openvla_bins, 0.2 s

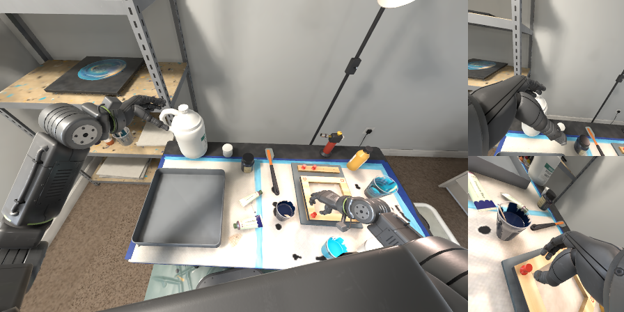R 325 200 679, -1 61 79, -50 -69 53, 30, tips 13 18 104, 20 61 105, 6 61 105, -8 35 53, -18 33 47. L -196 -116 486, 72 15 68, 29 82 -49, 81, tips 13 10 103, 18 -89 104, 3 -89 105, -11 -90 102, -24 -88 86. Base. Head -10 53. Camera 754, 0 -61 -79

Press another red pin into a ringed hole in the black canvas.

139 101 150 128 140 144 93 128 128 128 128 128 128 128 128 128 128 128 128 128 128 129 128 128 128 128 128 128 255 128 128 128 128 128 128 128 128 128 128 128 128 128 128 128 128 128 128 128 128
